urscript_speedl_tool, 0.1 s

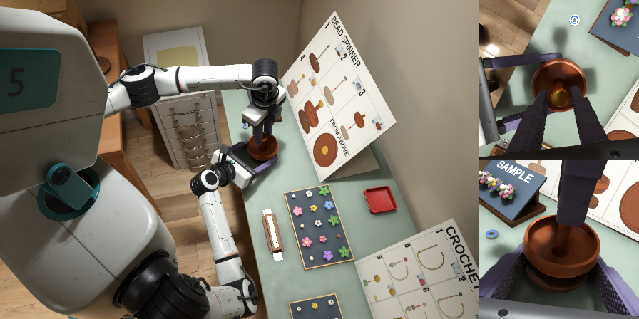R 34 994 583, 61 47 64, 72 0 -69, 89. L 37 906 587, 0 100 0, 65 0 76, 34. Base. Camera 1813, -3 87 49, 100 4 0

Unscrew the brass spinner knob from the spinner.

speedl(in_tool([0.000, 0.000, 0.000, 0.00, 0.00, 0.00]), a=5) # right
rq_move(115) # right
speedl(in_tool([0.000, 0.005, -0.001, 0.00, -0.04, 2.09]), a=5) # left
rq_move(188) # left
set_base([0.000, 0.000, 0.00])
